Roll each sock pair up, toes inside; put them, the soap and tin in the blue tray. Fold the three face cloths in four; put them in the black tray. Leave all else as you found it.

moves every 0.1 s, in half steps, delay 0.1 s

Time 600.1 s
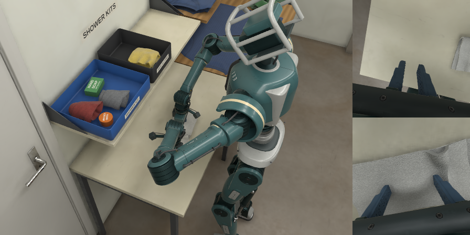C549 R508866553500600501470501405084e547774605 L493833483487599505534500594024e492747412

hold
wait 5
R500506500500500500496
hold
R500506500500500500496
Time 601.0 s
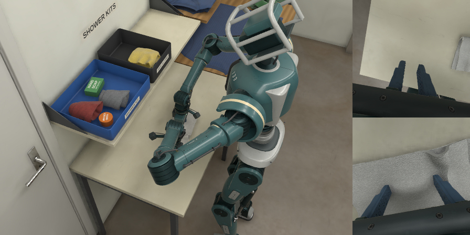C549 R508866553500600501470501404082e547775605 L493833483487599505534500594024e492747412

R503506501500500500496
R503506501500502500496
R503506501499502498496
R503506501499500498496
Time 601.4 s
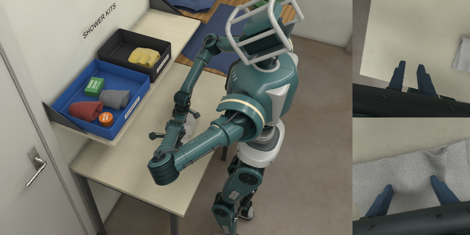C549 R508866553500600501470501405074e547775605 L493833483487599505534500594024e492747412

R501506502500500500496
R501506502500500500496
R503508501500500500496
R503508501500500500496
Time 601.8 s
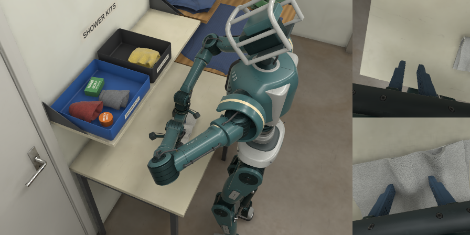C549 R508866553500600501470501405067e547775605 L493833483487599505534500594024e492747412

R503506501499500498496
R503506501499500498496
R503506501500500500496
R503508501500500500496
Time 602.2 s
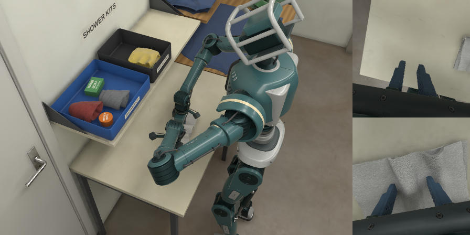C549 R508866553500600501470501405059e547775605 L493833483487599505534500594024e492747412

R501506502500500500496
R501506502499500498496
R503508501499500498496
R502506499500500500496
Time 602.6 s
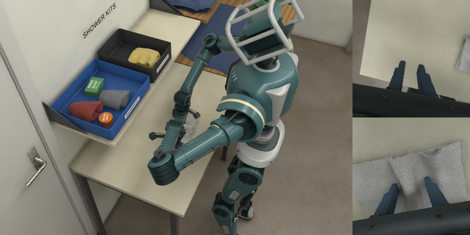C549 R508866553500600501470501404052e547775605 L493833483487599505534500594024e492747412

hold
R503508501500500500496
hold
R503506501499502498496
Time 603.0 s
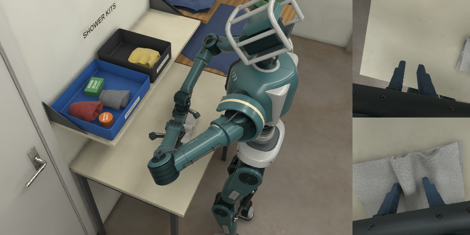C549 R508866553500600501471501404045e547775605 L493833483487599505534500594024e492747412

hold
R503508501500500500496
hold
R503506501499500498496
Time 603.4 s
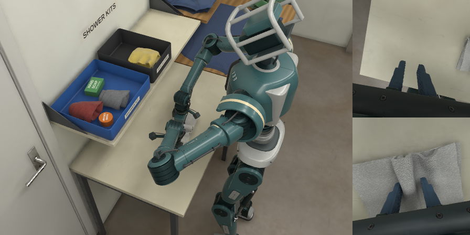C549 R508866553500600501470500405037e547775605 L493833483487599505534500594024e492747412

hold
R501508502500500500496
hold
R503506501500500500496
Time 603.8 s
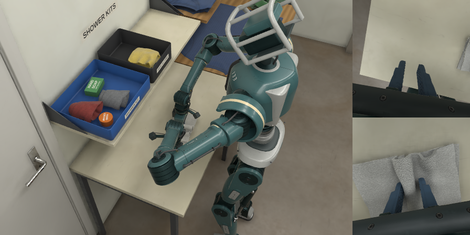C549 R508866553500600500470500405030e547775605 L493833483487599505534500594024e492747412

hold
R503508501499500498496
hold
R503506501502500499496
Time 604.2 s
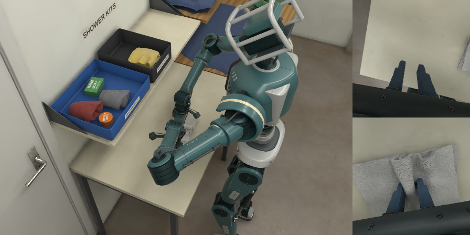C549 R508866553500600500470500404023e547775605 L493833483487599505534500594024e492747412

hold
R503508501500500500496
hold
R501506502499502498496
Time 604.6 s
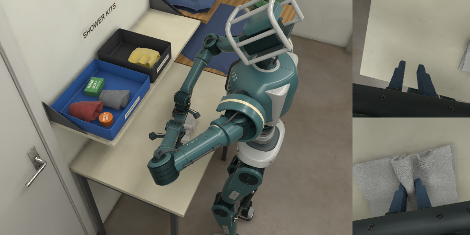C549 R508866552500600501471501404018e547775605 L493833483487599505534500594024e492747412

hold
R502508504502500499496
hold
hold
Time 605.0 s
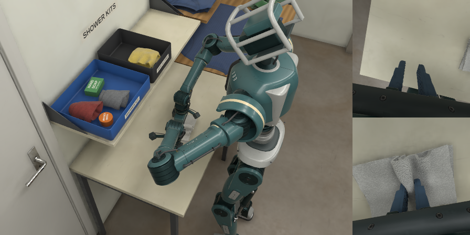C549 R508866552500600500470500405014e547775605 L493833483487599505534500594024e492747412

hold
R504506503499500498496
hold
R502508504502500499505
hold
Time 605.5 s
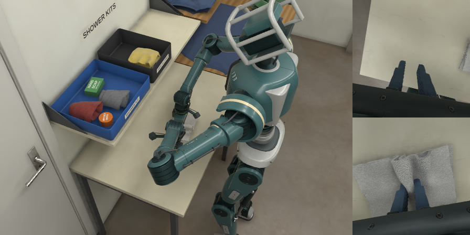C549 R508866552500600500470500404013e547775605 L493833483487599505534500594024e492747412

hold
hold
hold
hold
hold
hold
R502506504
hold
hold
R502508504
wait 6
R503486501500502500500
R506468504
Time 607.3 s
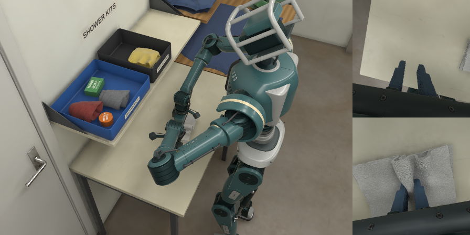C549 R508866552500600501471501404013e547775605 L493833483487599505534500594024e492747412

R508446503499504498500
R509428500499504498505
R509418500500506500500
R511418499500508500500
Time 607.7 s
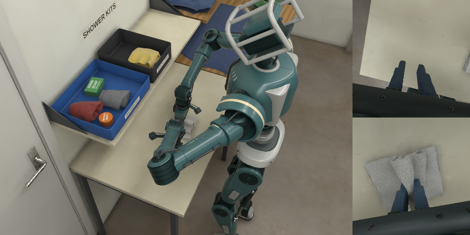C549 R509856553500600500468500405012e547769609 L493833483487599505534500594024e492747412

R515420500499512498500
R517420499499514498500
R518420501500516500500
R518420501500516500500
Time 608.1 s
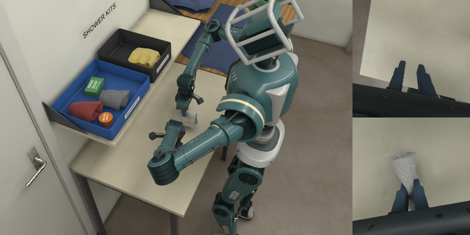C549 R512838552500600500461500408011e548760614 L493833483487599505534500594024e492747412

R517420499499518498500
R517420499501520497500
R515420500502522499500
R516422501502524499500
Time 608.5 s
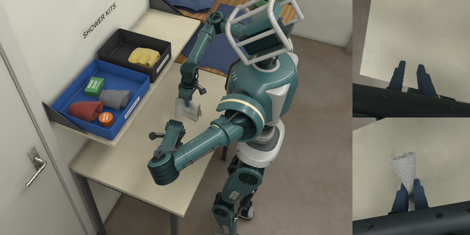C549 R516823552500600499450500413011e550752618 L493833483487599505534500594024e492747412

R516420501500524500500
R517420499500524500500
R517420499499524498500
R515420500501524497500
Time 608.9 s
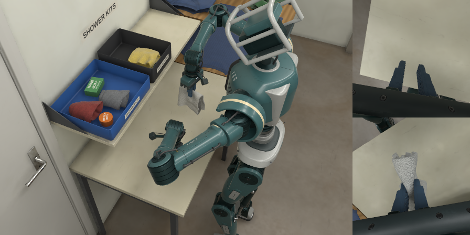C549 R519803552499600500434500424011e552743620 L493833483487599505534500594024e492747412

R512420501500524500500e507452501
R510420502501526502500e509450500
R504420505502526504500e511448499
R500420504503526505500
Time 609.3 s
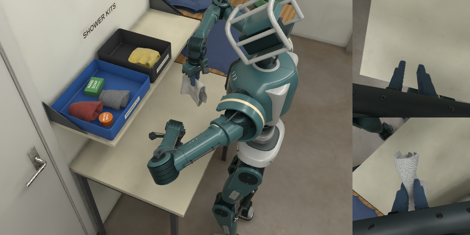C549 R522788552499600500423499436011e554734621 L493833483487599505534500594024e492747412

R494418505502526508500
R490420507502526510500
R488420508502526510500
R488418508502526510500
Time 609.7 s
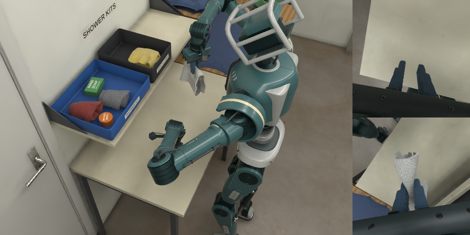C549 R521768553494600502412495454011e556723620 L493833483487599505534500594024e492747412

R490418507502526510500
R490420507502526510500
R488418508502526510500e521444484
R488422508502526510500e531432481
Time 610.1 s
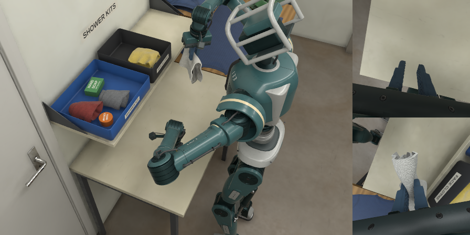C549 R519753555488599505405490469011e559714618 L493833483487599505534500594024e492747412

R489436505502522510500e527444483
R493454503501514506500e515468489
R495476504499508503500
hold
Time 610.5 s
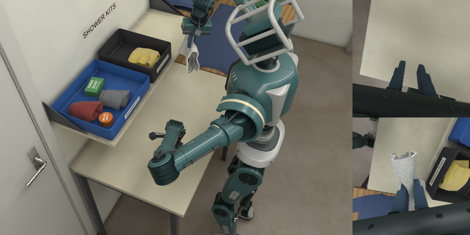C549 R517737556482598508402483486011e563703614 L493833483487599505534500594024e492747412

R500500500
R502500499501500502500
hold
R500500500
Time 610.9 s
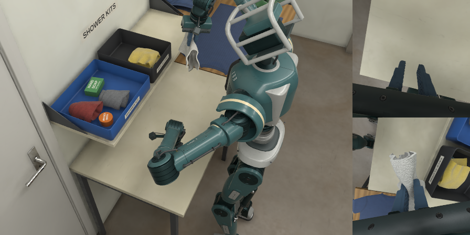C549 R517736556481598508402483487011e564702614 L493833483487599505534500594024e492747412

hold
hold
hold
hold
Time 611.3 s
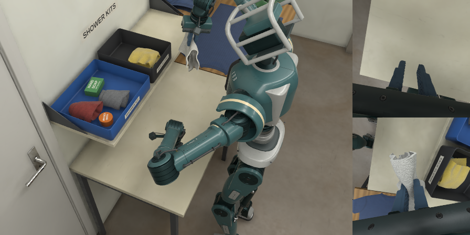C549 R517736556481598509402482487011e564702614 L493833483487599505534500594024e492747412

hold
hold
R487494506501504502500
R474488510501510506500
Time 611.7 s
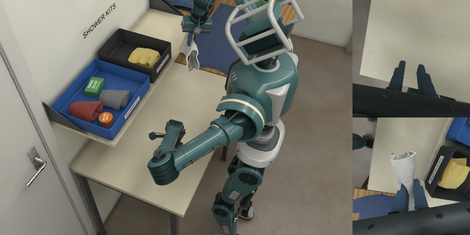C549 R517736556481598509402482487011e564702614 L493833483487599505534500594024e492747412

R459480517499516512500
R448474520498520514500
R442472523499522516500
R442472523500522515500
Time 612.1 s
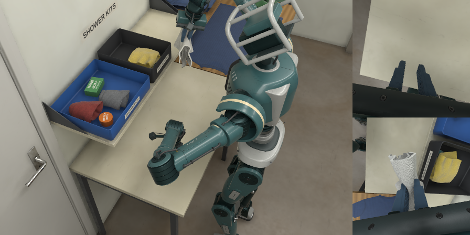C549 R509732560476597510403476498011e563702613 L493833483487599505534500594024e492747412

R443472524500522515500
R441472525499522516505
R439476526499522516500
R436482528499520516500
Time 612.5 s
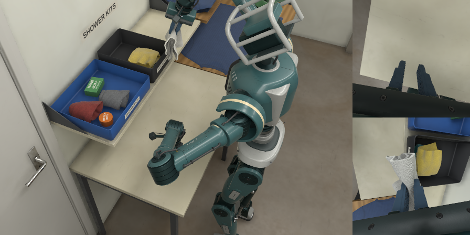C549 R497726565468594514407466513010e561700610 L493833483487599505534500594024e492747412

R434490529500516515500e490498487
R434498529500512513500e488500488
R436502528500510513500
R434504529500510513500
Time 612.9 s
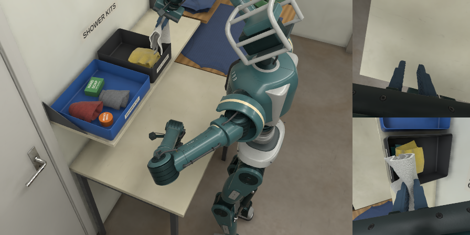C549 R483724571461590518413457524010e558700607 L493833483487599505534500594024e492747412

R434504529500508513500
R434506529501508511500
R436506528501508511500
R435506526499508512500
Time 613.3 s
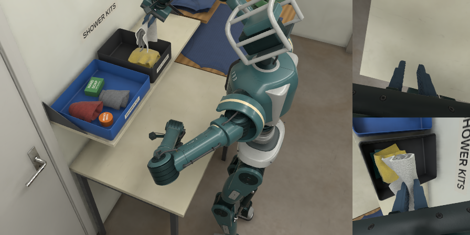C549 R469725577455587521418450530010e553702604 L493833483487599505534500594024e492747412

R436510528501508513500
R438516529501506511500
R439524526502504510500
R441530525502502510500
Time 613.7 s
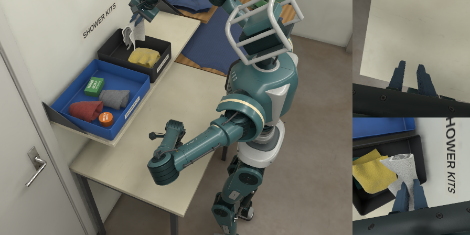C549 R456727583450583524424445534010e548706600 L493833483487599505534500594024e492747412

R444534522503500507500
R447536523503500507500
R450542521503500507500
R456550518502500508500
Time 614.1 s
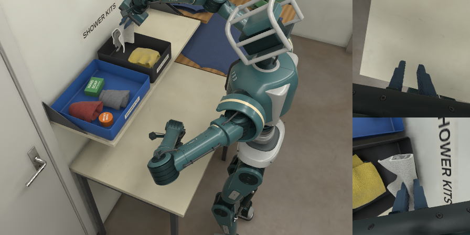C549 R444734588446580526427440533010e542711597 L493833483487599505534500594024e492747412

R466554516502500508500
R473558513503500507500
R480548509503500507500
R485536507
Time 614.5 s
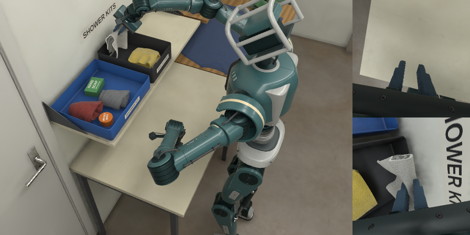C549 R436746592442577527430436532010e539718597 L493833483487599505534500594024e492747412

R493516503
R496506502
R500500500501500502500
hold
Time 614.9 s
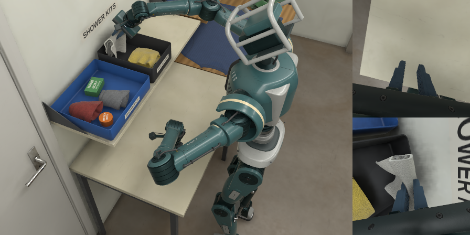C549 R434750593441576528431435532010e538720597 L493833483487599505534500594024e492747412

hold
hold
hold
hold
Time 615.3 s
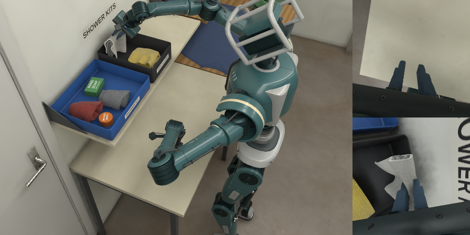C549 R434750593440575528431434531010e538720597 L493833483487599505534500594024e492747412

hold
hold
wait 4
R495502503501500502500
R489504505503500505500
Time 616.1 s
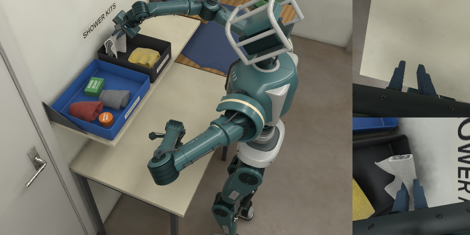C549 R434750593441575528431434531010e538720597 L493833483487599505534500594024e492747412

R481510507504500509500
R477512508505500511500
R484516508504500509500
R493520503502500508500
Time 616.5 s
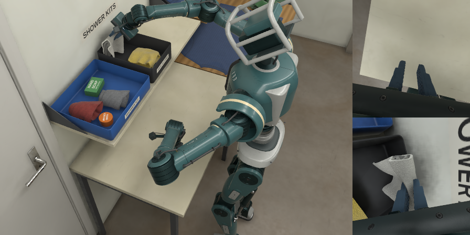C549 R430753594436571530435430529010e537722597 L493833483487599505534500594024e492747412

R504524500501502506500
R512524497502500504500
R516520492
R522516490500500500500
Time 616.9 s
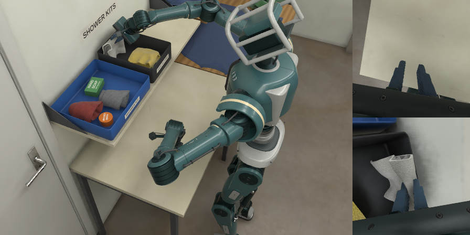C549 R431757594434569531438427529010e539724600 L493833483487599505534500594024e492747412

R524514489499502498500
R524512489498500496500
R524512489498500496500
R524512491498500496500
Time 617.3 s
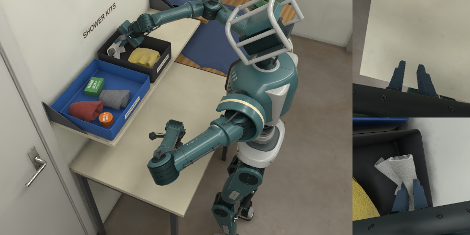C549 R436760592435570530437428529010e541724603 L493833483487599505534500594024e492747412

R521510493498500496500
R515508493498500496500
R506504495
hold
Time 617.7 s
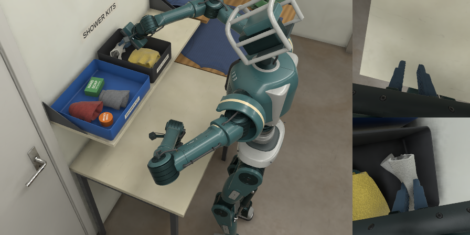C549 R440762590437572529435430530010e543723606 L493833483487599505534500594024e492747412

hold
hold
R505500497
R511502495
R517502494501500502500
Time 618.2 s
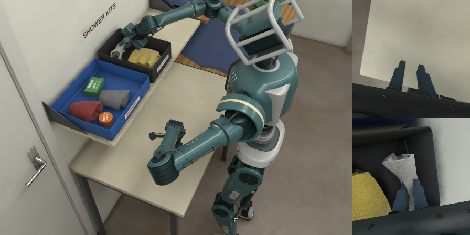C549 R441763589437572529435430530010e543723606 L493833483487599505534500594024e492747412

R521502493502500504500
R522504490500500500500
R516506492498500496500e506490504
R505510497496500491500
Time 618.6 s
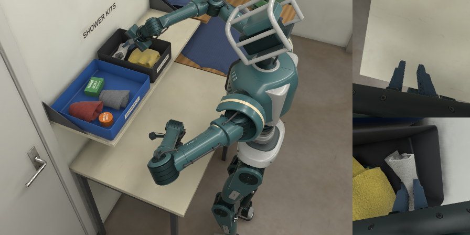C549 R444763588436571530435430530010e545722608 L493833483487599505534500594024e492747412

R496514502494500487500
R490518502492500484500
R486516504492500484500
R486516504492500484500
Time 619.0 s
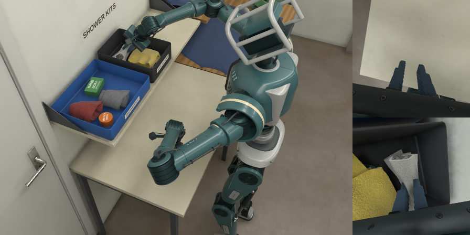C549 R444766588444579526429438533010e543723606 L493833483487599505534500594024e492747412

R489516505492500484500
R491512504494500487500
R494508501496500491500
R498504501497500495500
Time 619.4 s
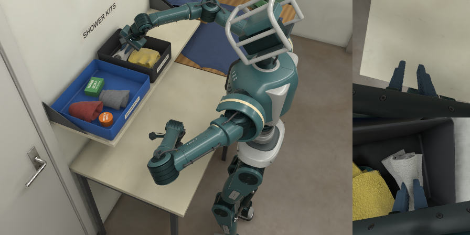C549 R442769589452585522423447536010e539725602 L493833483487599505534500594024e492747412

hold
hold
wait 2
R500506500498500496500
R500514500497500493500
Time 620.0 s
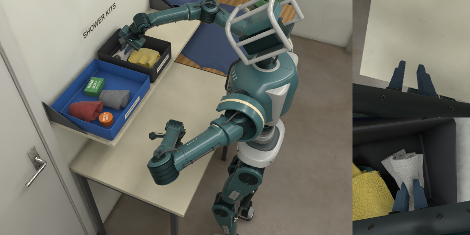C549 R441770589453586522422449536010e538726601 L493833483487599505534500594024e492747412

R502522499494500487500
R502526499493500485500
R503524496493500485500
R504520498495500489500
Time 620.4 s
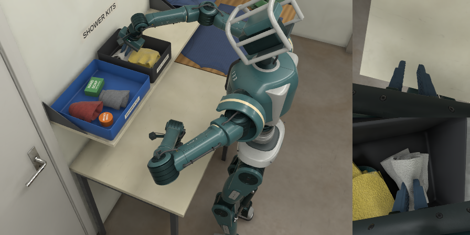C549 R442773589460590519419456538010e536728598 L493833483487599505534500594024e492747412

R502516499497500493500
hold
hold
hold
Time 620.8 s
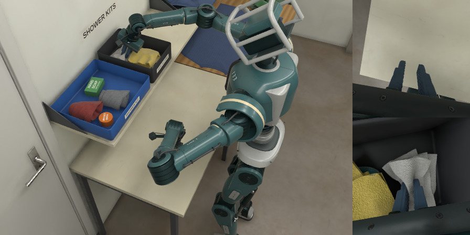C549 R442775589464592516417461539010e535729596 L493833483487599505534500594024e492747412

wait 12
R499506503
R497504504
R493504503500500500500
R489504505
